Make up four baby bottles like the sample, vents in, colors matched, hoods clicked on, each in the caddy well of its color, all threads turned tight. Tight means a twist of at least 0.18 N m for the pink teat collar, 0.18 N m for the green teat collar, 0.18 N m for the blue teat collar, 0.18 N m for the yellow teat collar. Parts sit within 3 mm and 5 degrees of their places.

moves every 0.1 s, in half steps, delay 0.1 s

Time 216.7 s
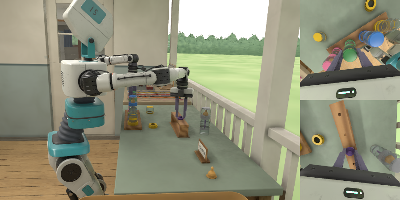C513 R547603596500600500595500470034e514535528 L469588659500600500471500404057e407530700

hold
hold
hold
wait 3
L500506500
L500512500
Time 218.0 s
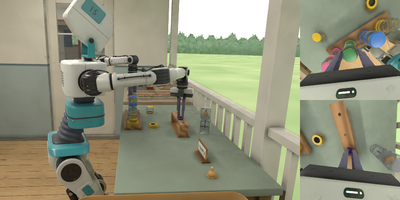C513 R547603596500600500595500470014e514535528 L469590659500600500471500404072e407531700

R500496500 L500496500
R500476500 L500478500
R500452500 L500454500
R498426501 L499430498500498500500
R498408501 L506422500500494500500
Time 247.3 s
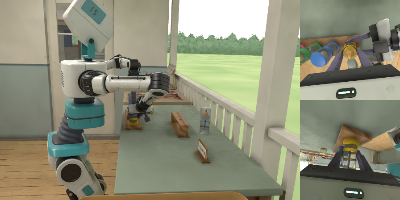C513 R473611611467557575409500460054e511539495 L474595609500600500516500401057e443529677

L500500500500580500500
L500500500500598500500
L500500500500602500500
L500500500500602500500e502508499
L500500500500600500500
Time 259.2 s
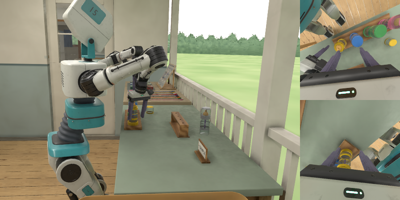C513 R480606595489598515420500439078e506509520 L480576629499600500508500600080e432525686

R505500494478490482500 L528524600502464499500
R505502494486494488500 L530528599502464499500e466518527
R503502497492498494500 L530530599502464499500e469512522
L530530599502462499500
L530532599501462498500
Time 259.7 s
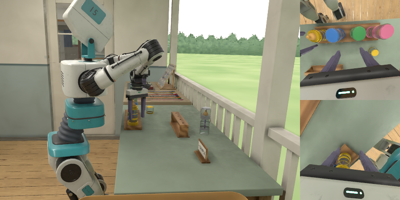C513 R481606593500600499424500435078e503505530 L489583657499600500473500596080e424530693

L530536598501464498500
L529538596502464499500
L529542594502462499500
L529546594502462499500
L525550582502466499500
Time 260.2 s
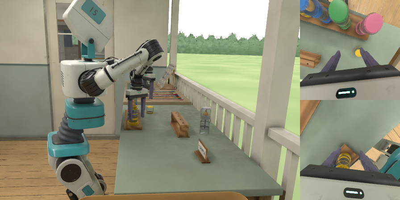C513 R481606593500600500424500435078e503505530 L496594683499600500441500581080e424536694

L521552563501472498500e511516496
L514548538501480498500e504516499
L507542517e500520500
Re498496499 L503534503502498499500e501520502
L502524499
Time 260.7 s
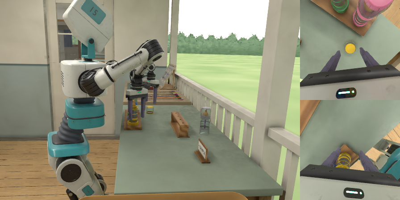C513 R481607593500600500424500435078e503505530 L500607696499600500427500568080e425542694

L501512498
hold
hold
L500500500
hold
L498512501
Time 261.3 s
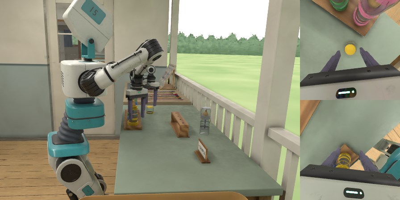C513 R481606593500600499424500435078e503505530 L500609695500600500427500568080e425543694

L496534501
L496550501499500498500
L498554499
L500544500
L502530499
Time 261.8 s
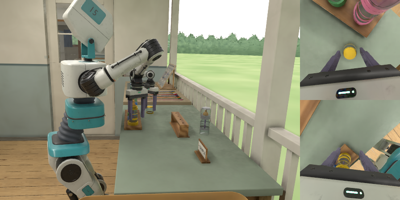C513 R481606593500600500424500435078e503505530 L499621696500600500427500568080e424548694

L502516499
L500506500
hold
L500500500500500500460
L500500500500500500460
L499500498500500500460
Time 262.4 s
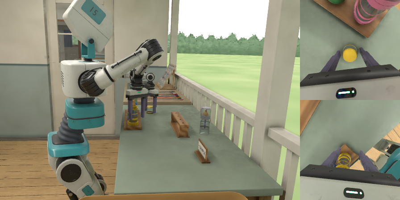C513 R481606593500600500424500435078e503505530 L500623696500600500427500568076e424549694

L499500498500500500460
L500500500500500500490
L500500500500500500490
L500500500500500500490
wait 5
R507488483 L503476497
R518478463 L505452490500498500500
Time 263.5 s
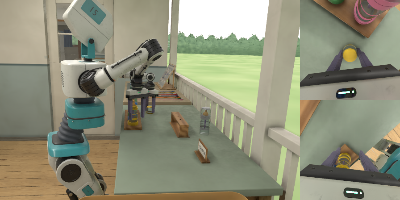C513 R481606593500600499424499435078e503504528 L499623696500600500427500568057e424548694

R529478437 L511432467500492500500
R538488419 L515426447501488502500
R544498411 L513426433501488502500e521462487
R542506412500500500500 L507430427500488500500e515460489
R535516424 L499436421498488501500
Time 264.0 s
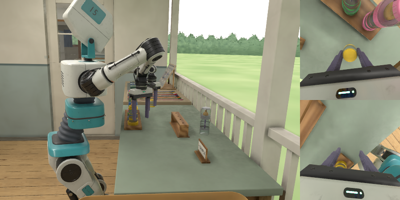C513 R491603573500600500424500435078e503505503 L503604683500600501421500562057e428539692

R526524442 L494442418498488501500
R516516470 L491444415500486500500
R503508491 L486450412499486502500
L483452411498488501500
L481456412498488501500e518472482
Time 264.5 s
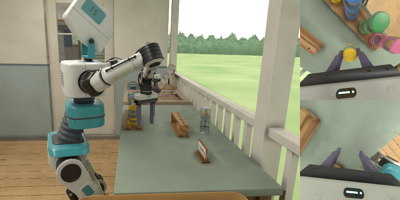C513 R495606563500600500424500435078e503509494 L500588660500600500414500551057e432533688

L477458411498488501500e519468480
L474462410499488502500
L472464408500486500500
L468466409500486500500
L464468411498488501500
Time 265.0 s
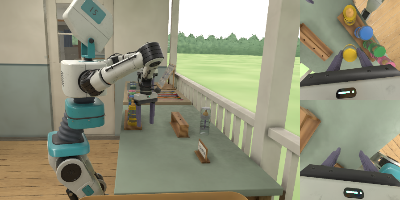C513 R495606563500600500424500435078e503509495 L493577635501600501408501540057e438525682

L461472412498488501500
L452476412499488502500e519470467
L446482418499488502500e514470471
L442492440498488501500e504482486
L445504464498490501500e496490499
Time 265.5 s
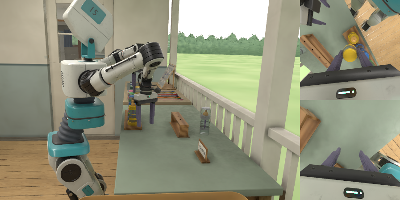C513 R495606563500600500424500435078e503509495 L480571612500600501404500529057e442519675

L466520485
L489530497
L498528501
L500520500
L500510500
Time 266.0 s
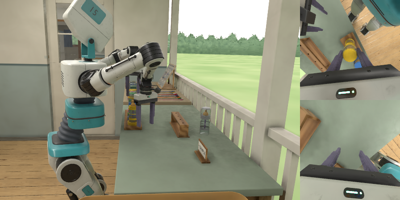C513 R495606563500600500424500435078e503509495 L474577609500600500403500526057e442521676

hold
hold
L502526501
L504552501
L502554501
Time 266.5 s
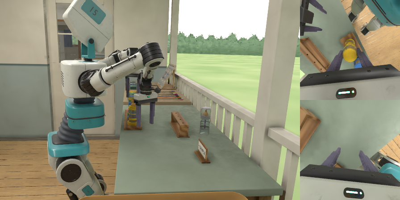C513 R495606563500600500424500435078e503509495 L474581609500600500404500526057e443524676

L500542500
L500534500
L500528500
L500524500
L500526500
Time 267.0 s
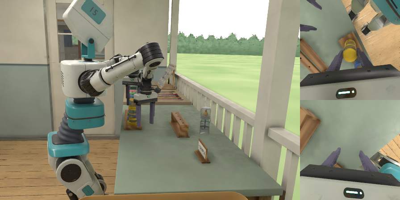C513 R495606563500600500424500435078e503509495 L475590609500600500404500526057e443528677

L500528500
L500524500
L500512500
R502500501 L500498500e496490501
L500490500e498488499
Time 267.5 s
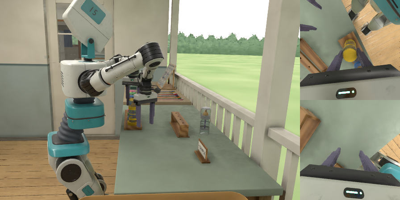C513 R495607563500600500424500435078e503509495 L475591609500600500404500526057e443527677

L500486500
L500488500
hold
hold
hold
L500506500
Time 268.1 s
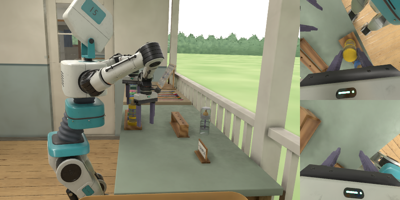C513 R495606563500600500424500435078e503509495 L475588609500600500404500526057e443526677

L500512500
L500512500
L500508500500498500517
hold
L500502500500500500500
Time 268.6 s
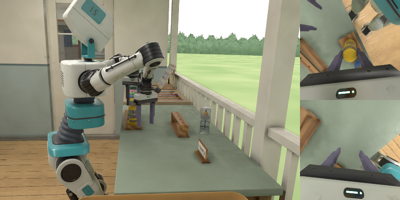C513 R495606563500600500424500435078e503509495 L475591609500600500403500525065e443528677

hold
R500500500500500500540 L500496500500500500540
R500500500500500500540 L496474501500500500540
R500500500500500500540 L490450503500500500533
R500500500500500500540 L477426507
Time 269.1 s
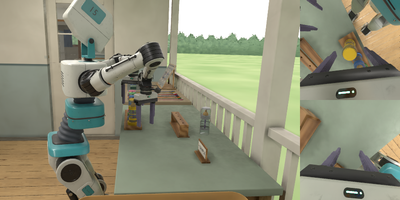C513 R495606563500600500424500435097e503509495 L474585609500600500403500526128e442525677

R500500500500500500531 L466410511e473452508
L452408515e464450513
L443416518e461458516
L441442518e463472517
L446468516
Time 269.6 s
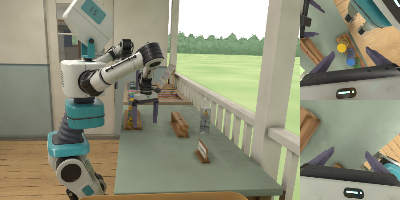C513 R495606563500600500424500435128e503509495 L461563613501600500403501526128e433514681

L467488510
L489496504
hold
hold
hold
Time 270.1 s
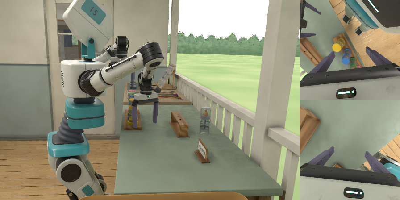C513 R495606563500600500424500435128e503509495 L456561615500600500403500526128e430513683

hold
hold
hold
hold
hold
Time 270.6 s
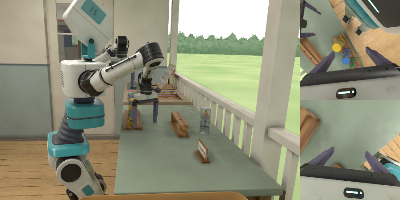C513 R495606563500600500424500435128e503509495 L456561615500600500403500526128e431513683

hold
hold
hold
hold
hold
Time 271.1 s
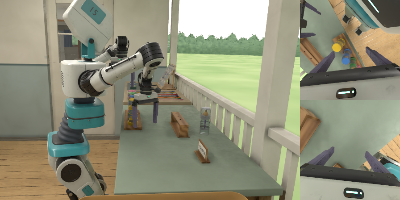C513 R495606563500600500424500435128e503509495 L456561615500600500403500526128e431513683

done
